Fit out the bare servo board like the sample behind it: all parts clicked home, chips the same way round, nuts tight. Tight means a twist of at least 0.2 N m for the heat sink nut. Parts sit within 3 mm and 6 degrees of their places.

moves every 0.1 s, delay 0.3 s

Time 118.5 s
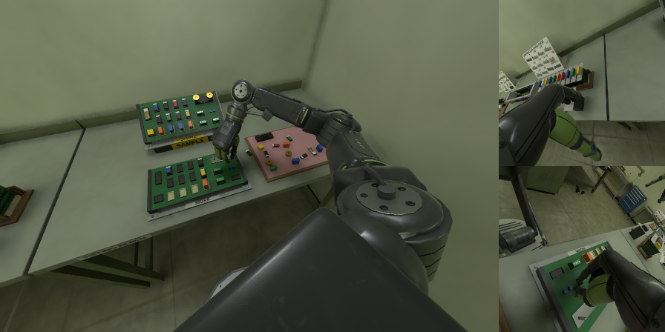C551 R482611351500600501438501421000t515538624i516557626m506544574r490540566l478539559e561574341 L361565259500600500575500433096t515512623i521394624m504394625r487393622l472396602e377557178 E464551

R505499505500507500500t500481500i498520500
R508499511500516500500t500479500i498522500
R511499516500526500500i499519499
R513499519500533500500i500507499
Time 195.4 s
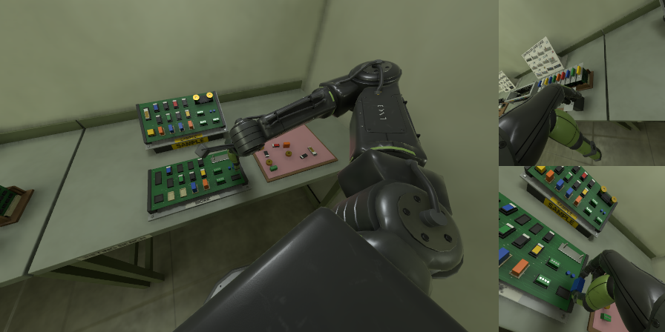C551 R477609339500600499469501595012t515528624i515565625m507545562r490543556l478541551e558542345 L361565259501600500575500433096t515512623i521394624m504394625r487393622l472396602e377557178 E464551

R441504474e429505491
R447510476e439510488
R465517484500499501500e460512490
R484521492
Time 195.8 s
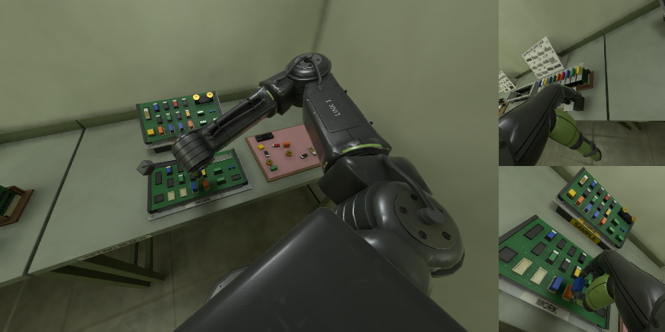C551 R450610327501600499467501594012t515528624i515565625m507545562r490543556l478541551e525542345 L361565259501600500575500433096t515512623i521394624m504394625r487393622l472396602e378557178 E464551

R497514498
hold
hold
hold
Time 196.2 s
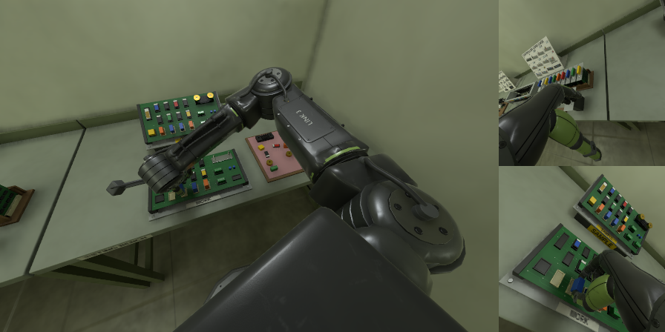C551 R443618324500600499466501594012t515528624i515565625m507545562r490543556l478541551e513548342 L361565259501600500575500433096t515512623i521394624m504394625r487393622l472396602e378557178 E464551

hold
R501499500
R502499500
R503499500
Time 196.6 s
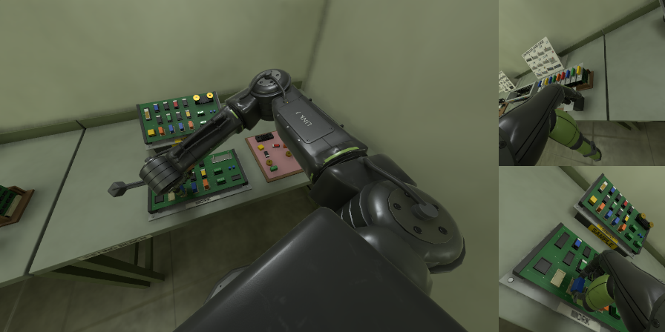C551 R443618324500600499466501594012t515528624i515565625m507545562r490543556l478541551e513548342 L361565259501600500575500433096t515512623i521394624m504394625r487393622l472396602e378557178 E464551

hold
hold
hold
R501500501
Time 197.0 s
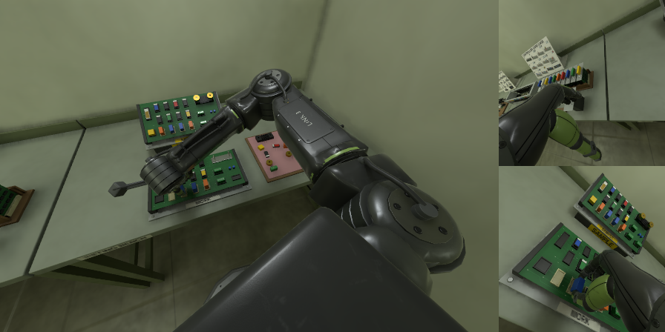C551 R443618324500600499466501594012t515528624i515565625m507545562r490543556l478541551e513548342 L361565259501600500575500433096t515512623i521394624m504394625r487393622l472396602e378557178 E464551

R500501501499500501500
R500503500
R501504500
R501504499
R501504499
R502505500
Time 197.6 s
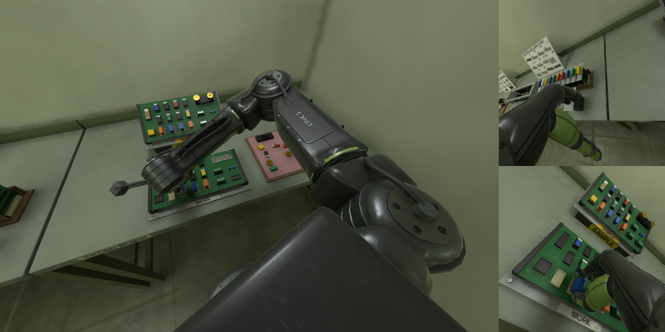C551 R443619325499600498466501594012t515528624i515565625m507545562r490543556l478541551e514549342 L361565259501600500575500433096t515512623i521394624m504394625r487393622l472396602e378557178 E464551

R502506500
R501506500
hold
R502500500
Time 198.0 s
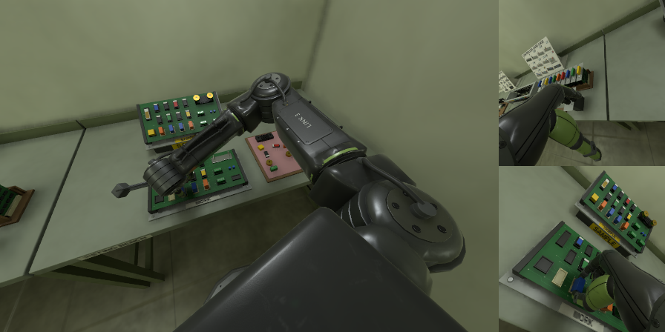C551 R442621325499600499466501594012t515527624i515564625m507545562r490543556l478541551e513550342 L361565259501600500575500433096t515512623i521394624m504394625r487393622l472396602e378557178 E464551

R502496499
R501496499
hold
hold
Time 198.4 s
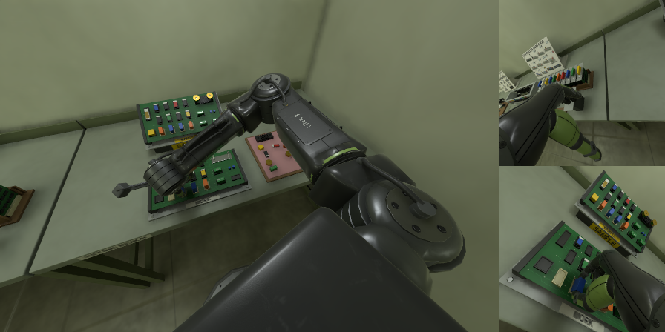C551 R442620325499600498466501594013t515527624i515564625m507545562r490543556l478541551e513550342 L361565259501600500575500433096t515512623i521394624m504394625r487393622l472396602e377557178 E464551

hold
R501498500t500509498i501491498
Rt500503499i500497499
Rt500499500i500501500
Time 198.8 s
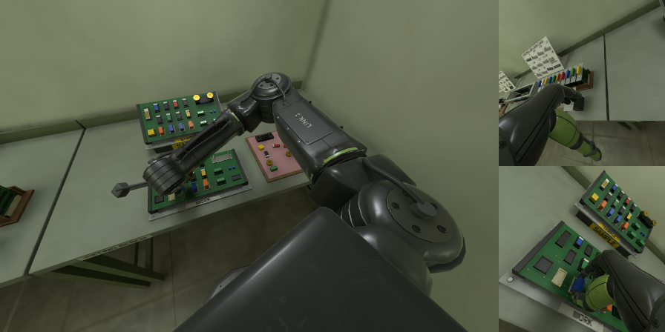C551 R443620324499600498466501594013t515527624i515564625m507545562r490543556l478541551e514550342 L361565259501600500575500433096t515512623i521394624m504394625r487393622l472396602e378557178 E464551

R502495500500501500500t500497500i500503500
R504487501t500495500i500504500
R509479503500502500500t500501500i500499500e506486501
R526480511500507500500i500499500m500499504r500499502l500499503e521485506
R545486518500512500500m500499506r500498506e537491510
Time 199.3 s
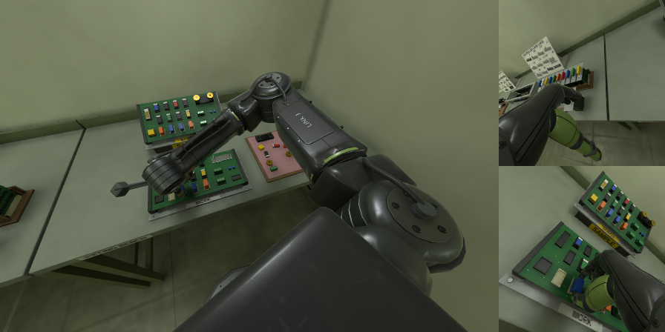C551 R443618325499600498467501594018t515524624i515568626m507545562r490543556l478541551e514548342 L361565259501600500575500433096t515512623i521394624m504394625r487393622l472396602e378557178 E464551

R555492523500515500500t500502500m499500506r500499504l501498506e544496509
R558497524500518499500m499500503r500497504l501499503e548498508
R559499524500520499500m500498504r500498504e547500504
R558499524501521499500m500499504l500500502e547501501
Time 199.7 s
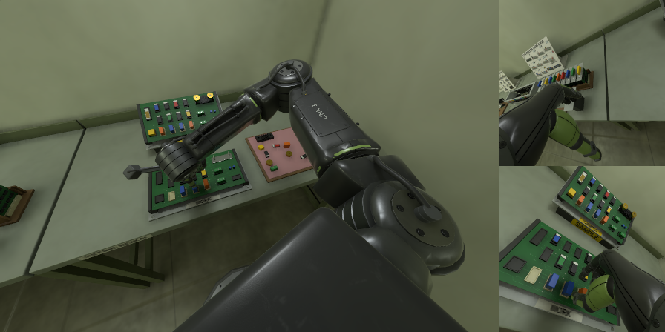C551 R459611332498600499482501598014t515526624i515567626m507544568r490542560l478540554e529544346 L361565259501600500575500433096t515512623i521394624m504394625r487393622l472396602e378557178 E464551

R557500524501521499500m500499504l501499502e548502498
R557500524501522499500r500500502l500500502e549504495
R557499524501523499500m500501502l500500502e546503491
R557500524501523499500r500501501e545502488
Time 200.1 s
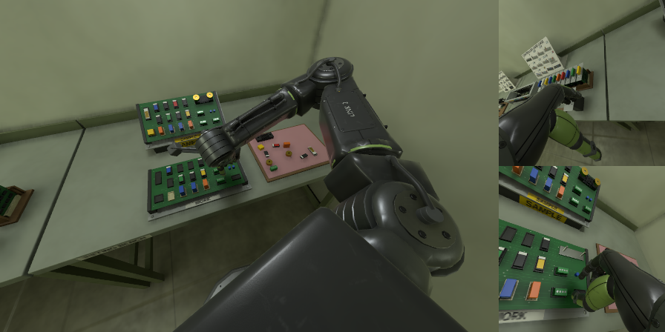C551 R487611344499600500517500599013t515527624i515567626m506543573r490539564l479539558e550544346 L361565259501600500575500433096t515512623i521394624m504394625r487393622l472396602e377557178 E464551

R557499523500524499500
R557499523500524499500
R557500524501523499500
R556499524501522499500
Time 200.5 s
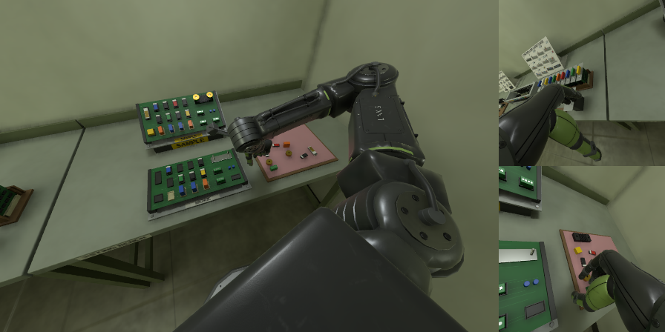C551 R509611353499600501547500588013t515527624i515567626m506543574r490540566l478539559e571545341 L361565259501600500575500433096t515512623i521394624m504394625r487393622l472396602e377557178 E464551

R556499524501522499500
R556500524501521499500
R557500524500520499500
R557501523500519499500
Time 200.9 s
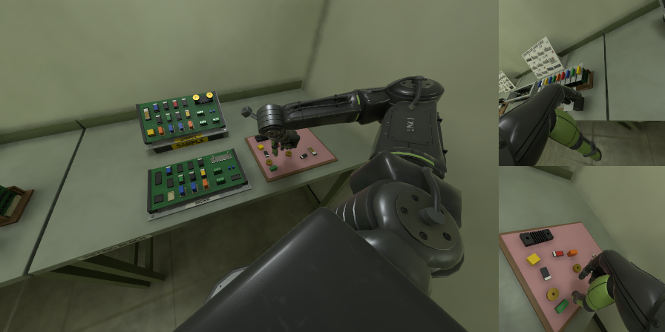C551 R534611364500600501574499567014t515527624i515567626m506544574r490540566l478539559e588549331 L361565259501600500575500433096t515512623i521394624m504394625r487393622l472396602e377557178 E464551

R555504523501517499500
R549509521501514499500
R533515514500509499500
R516519506500504499500
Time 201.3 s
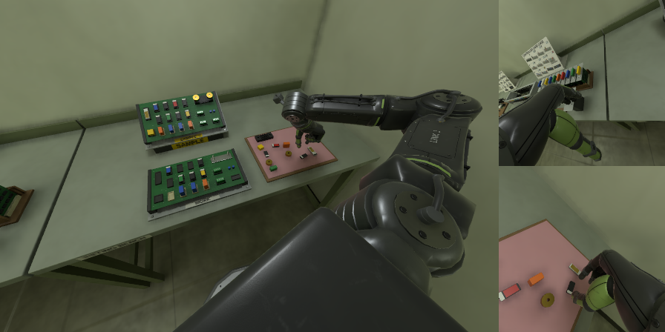C551 R559612374501600501590498543014t515527624i515567626m506544574r490540566l478539559e599551322 L361565259501600500575500433096t515512623i521394624m504394625r487393622l472396602e377557178 E464551

R504512502501502499500
R500503500
R499499499
hold
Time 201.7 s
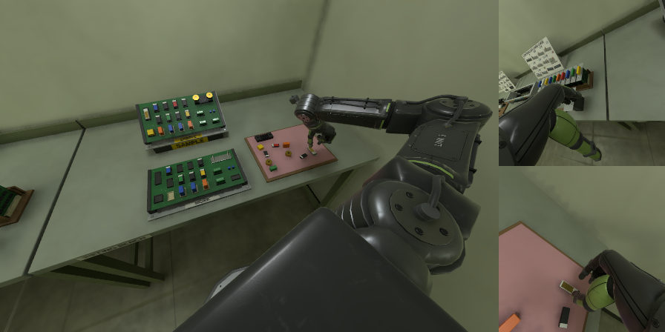C551 R569619378502600501594497534013t515527624i515567626m506544574r490540566l478539559e600552320 L361565259500600500575500433096t515512623i521394624m504394625r487393622l472396602e377557178 E464551

hold
hold
R499499499
hold
R499499499
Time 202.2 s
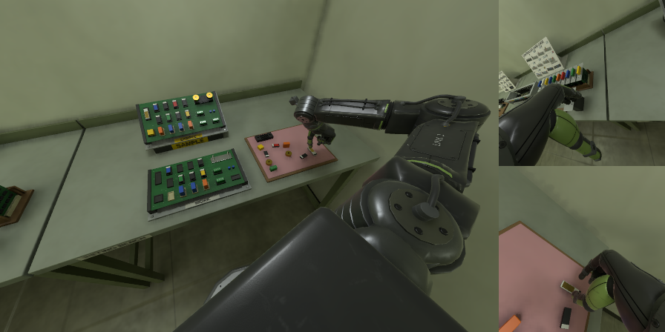C551 R569619378503600501594497534013t515527624i515567626m506544574r490540566l478539559e600552321 L361565259501600500575500433096t515512623i521394624m504394625r487393622l472396602e377557178 E464551

hold
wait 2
R500507499
R500515499t500501500i500498500
R500518499t500505499i500494499m500500499r500500499l501500499
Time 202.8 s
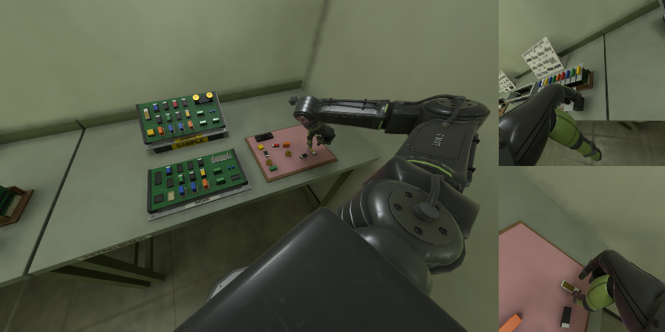C551 R568619378503600501594497534013t515527624i515567626m506544574r490540566l478539559e599552321 L361565259501600500575500433096t515512623i521394624m504394625r487393622l472396602e377557178 E464551

R500517499t500504500i500494500m499500500r500500501l501500500
R500511499t500504500i500495500r500500501
R500504499t500503500i501496500m500500501l500500501
Ri501494500
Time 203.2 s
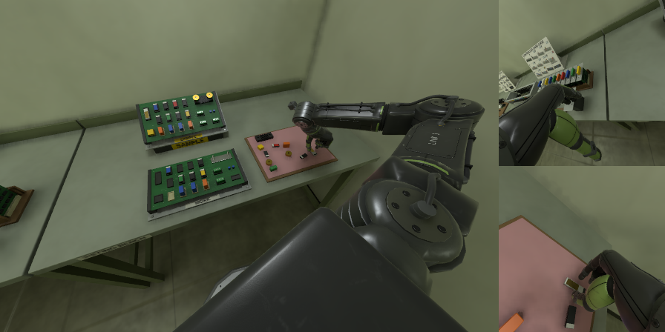C551 R568626378503600501594497534008t515530624i515562625m506544574r490540566l479539559e598553322 L361565259501600500575500433096t515512623i521394624m504394625r487393622l472396602e377557178 E464551

Rt500498501i500499500
Rt500503499i500495498m500500499r500500499l500500499
Rt501507498i501492497m500500497r500500497l500500497
Rt501508498l501500497
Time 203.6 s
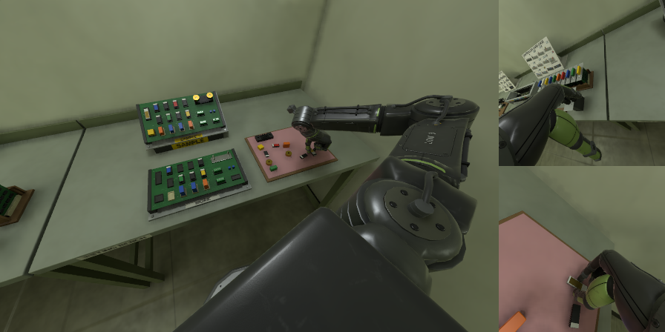C551 R568627378503600502594497534005t515532624i516559626m506544574r490540566l479539560e598553323 L361565259501600500575500433096t515512623i521394624m504394625r487393622l472396602e377557178 E464551

R501499499t501509498i501492498m500500497r500500497
R501495499m500500497r500500497l501501497
R501484500m500500497r500500497
R497473499500499500500m500500497r500500497l500500498
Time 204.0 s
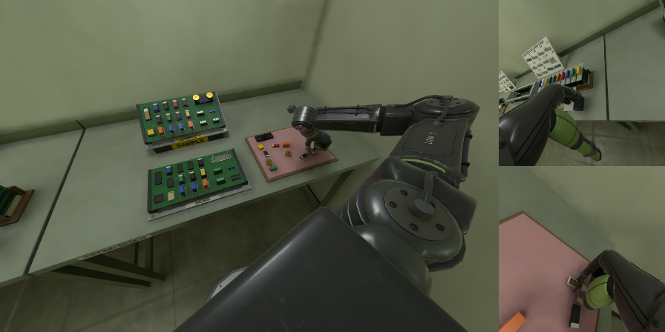C551 R568627378502600501594497535004t515532624i516558625m506544572r490540564l479539557e598553323 L361565259501600500575500433096t515512623i521394624m504394625r487393622l472396602e377557178 E464551

R482467495500491500500m500500497r500500497l500500498
R465467490500482500500
R451476486500476500500m500500497r500501497l500501498
R443489484500472500500
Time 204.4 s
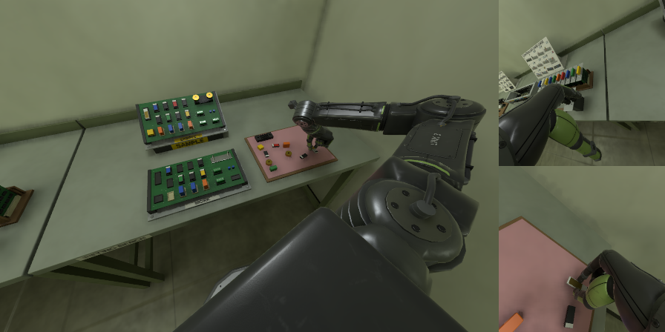C551 R565617377502600501592497540003t515533624i516558626m506544568r490540560l479540554e599552321 L361565259500600500575500433096t515512623i521394624m504394625r487393622l472396602e377557178 E464551

R441497484500469500500m500500497
R441499485500467500500r499501499l500501499
R441499485500465501500e481496516 Le500500499
R442499484500464501500e481495515
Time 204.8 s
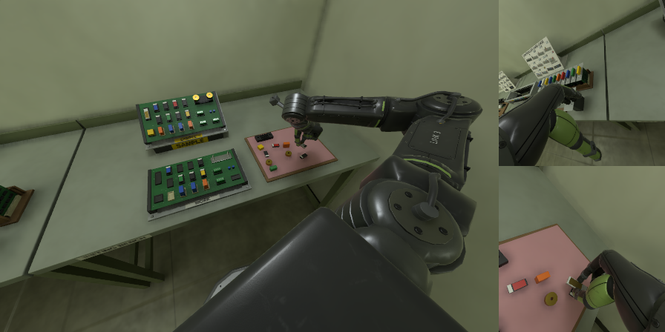C551 R545611372502600502572497569004t515533624i516558626m506544565r491541557l479541552e594551326 L361565259501600500575500433096t515512623i521394624m504394625r487393622l472396602e377557178 E464551

R443499484500463501500m500501499r500502499e482496513
R444499484499462501500
R444499485500462501500
R444499485500461501500
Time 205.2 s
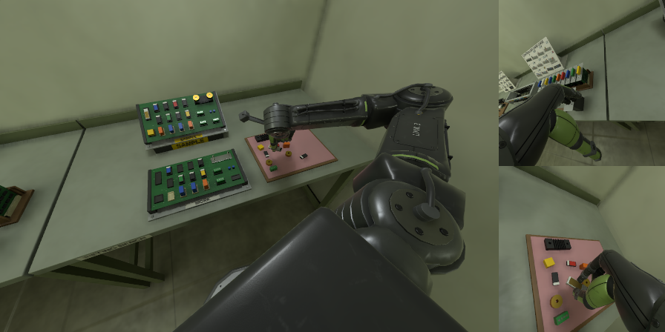C551 R518611365501600503527497596004t515533624i516558626m507544564r490542556l478541551e586550333 L361565259501600500575500433096t515512623i521394624m504394625r487393622l472396602e377558178 E464551

R444499485500461501500
R444499485500461501500e474494512
R444499485500461501500
R444498486500461501500
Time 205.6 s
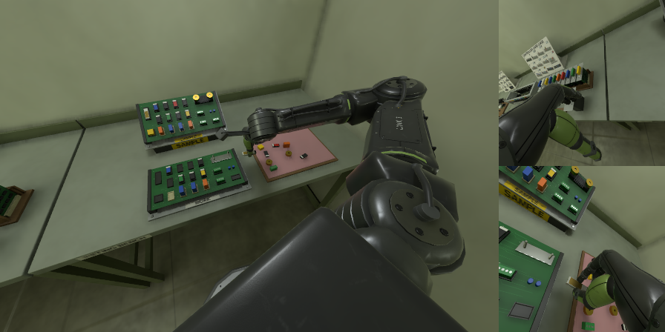C551 R490611358500600503462497592004t515533624i516558626m507545563r490543556l478541551e576549339 L361565259501600500575500433096t515512623i521394624m504394625r487393622l472396602e377557178 E464551

R444499486499462502500
R443499486499463502500
R443498486500464501500e452493508
R442498486500465501500e447496506 Le500499499
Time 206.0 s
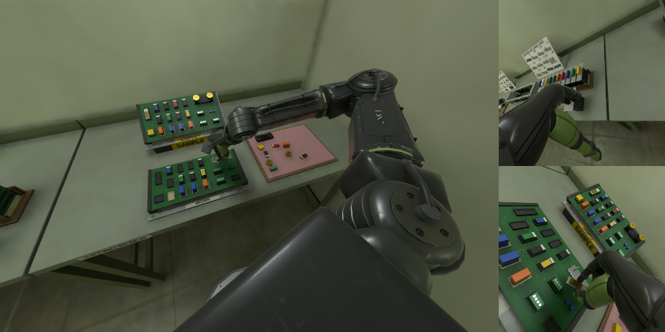C551 R468611352499600502421498561004t515533624i516558626m507545563r490543556l478541551e561547344 L361565259501600500575500433096t515512623i521394624m504394625r487393622l472396602e377557178 E464551

R441498486500467502500e443503502
R441499486500469502500
R442505486499472501500
R446508487499476501500
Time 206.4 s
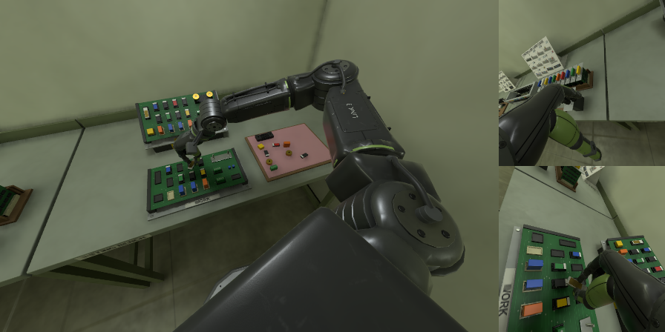C551 R443611345498600500401498511004t515533624i516558626m507545563r490543556l478541551e538546347 L361565259501600500575500433096t515512623i521394624m504394625r487393622l472396602e377557178 E464551

R465516491500484502500
R484520496500491502500
R497513500
R501503500
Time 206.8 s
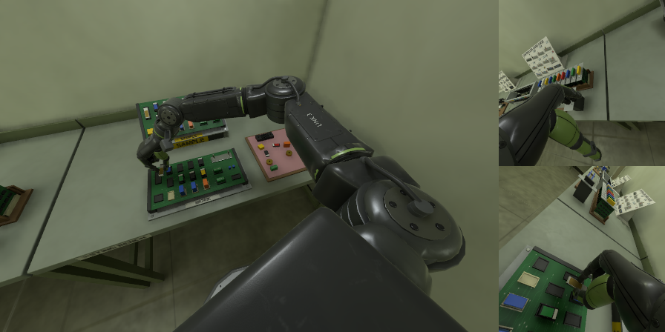C551 R417615339498600498405497470004t515533624i516558626m507545563r490543556l478541551e516556342 L361564259501600500575500433096t515512623i521394624m504394625r487393622l472396602e378557178 E464551

hold
R501499500
hold
hold
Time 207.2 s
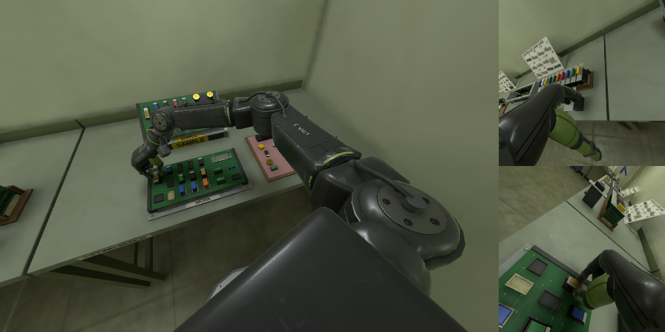C551 R416618339497600498406496467004t515533624i516558626m507545563r490543556l478541551e513559341 L361564259501600500575500433096t515512623i521394624m504394625r487393622l472396602e378557178 E464551

R502499500
R503499501
hold
hold
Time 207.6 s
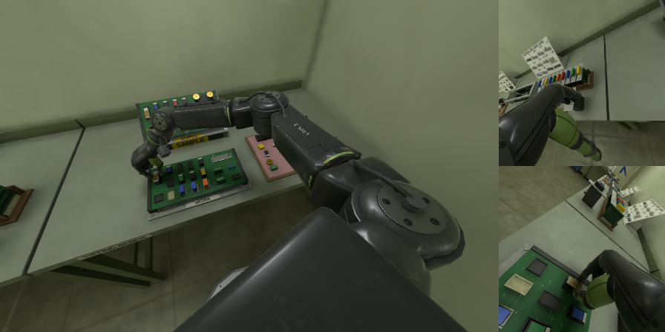C551 R416618339497600498406496467004t515533624i516558626m507545563r490543556l478541551e513559341 L361564259501600500575500433096t515512623i521394624m504394625r487393622l472396602e378557178 E464551

hold
R501499500
R501500501500500501500
hold
R502501501
R501502500
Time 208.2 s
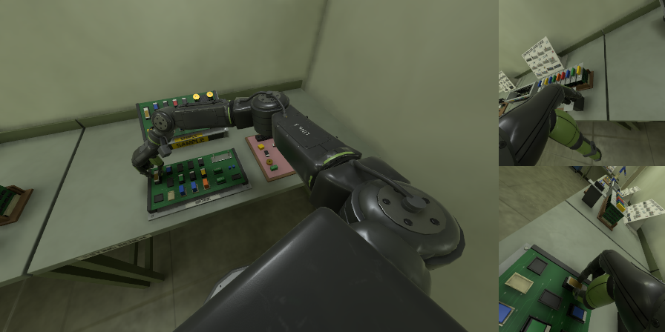C551 R416619339497600498406496467004t515533624i516558626m507545563r490543556l478541551e514560341 L361564259501600500575500433096t515512623i521394624m504394625r487393622l472396602e378557178 E464551

R501503499
R501503499
R502503500
hold
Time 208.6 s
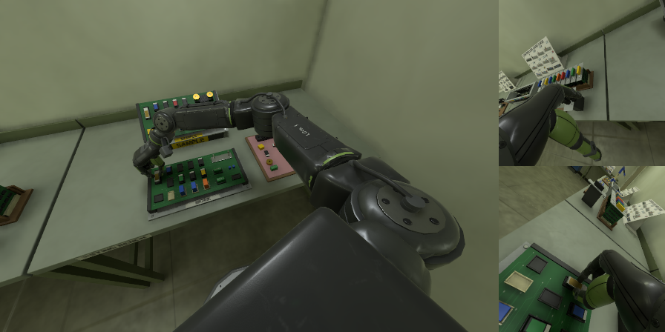C551 R416620339496600498406496467004t515533624i516558626m507545563r490543556l478541551e514561341 L361564259501600500575500433096t515512623i521394624m504394625r487393622l472396602e378557178 E464551

hold
R501499500t501506498i501494498
R501498500t500502499i500498499e499497499
R501496499t500499500i500501500e498495500
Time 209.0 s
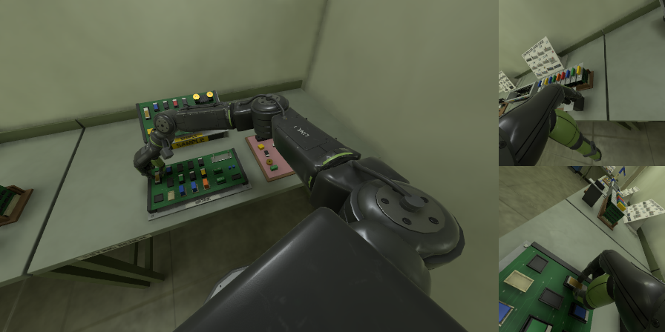C551 R416621340496600498406496467004t515533624i516558626m507545563r490543556l478541551e514561341 L361564259501600500575500433096t515512623i521394624m504394625r487393622l472396602e378557178 E464551

R501495500t500497500i500503500
R502493500t500496500i499504500
R502489501t500502500i500497499m500498511r500497510l501498509
R502492501t501507499i501492498m500498510r500497509l501498508
R502495500t500504500i500495500m500500509r500498508l500499507
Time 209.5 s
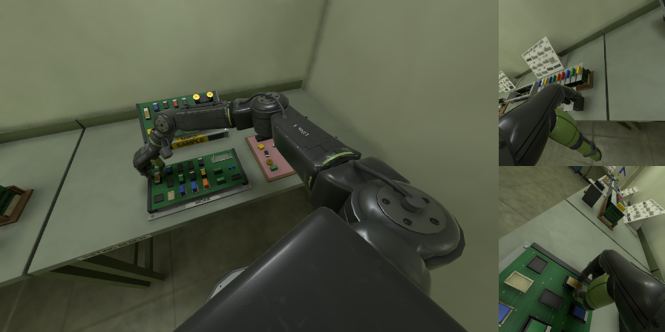C551 R416620339496600498406496467007t515530624i516560626m507545563r490543556l478541551e514559341 L361564259501600500575500433096t515512623i521394624m504394625r487393622l472396602e378557178 E464551

Rt500503501i500497501l500500502
R501500499t500502501i500498501
R501502499t500503500i501495500
R501503500t500505500
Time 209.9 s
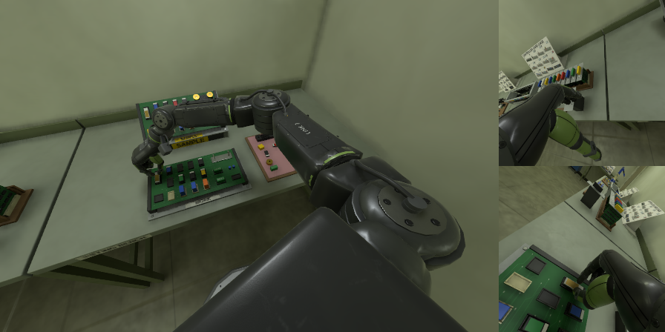C551 R416617340496600498406496467001t515534624i516556625m507544573r490540565l479539559e514558342 L361564259501600500575500433096t515512623i521394624m504394625r487393622l472396602e378557178 E464551

R502504500t500505500
R502505500t500505500
R501505500t500501499i500497499
R501506500t500505498i501492498m500500499r500500499l500500499
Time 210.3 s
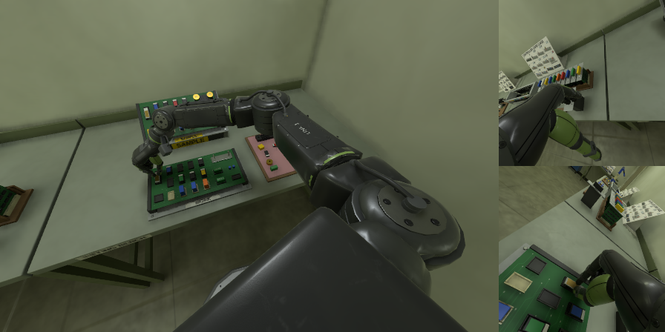C551 R416619340496600498406496467000t515539625i517552626m507544574r490540566l479539560e514559342 L361564259501600500575500433096t515512623i521394624m504394625r487393622l472396602e378557178 E464551

Rt501508497i502490496m500500497r500500497l500500497
R502505500t501510497i502489496
Rm500500497r500500497l501500497
Rm500500497r500500497l501501498
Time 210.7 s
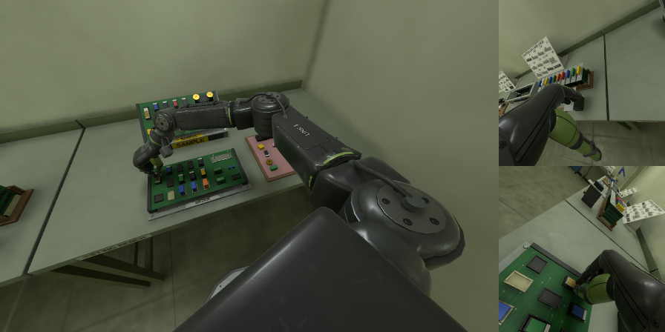C551 R416619340495600498406495467000t515539624i517551626m507544574r490540565l479539559e513560342 L361564259501600500575500433096t515512623i521394624m504394625r487393622l472396602e377557178 E464551

R502504500
R502499500m500500497r500500497l500500498
R503492500
R506483501t500506499i500497499m500500497r500501498l500500498
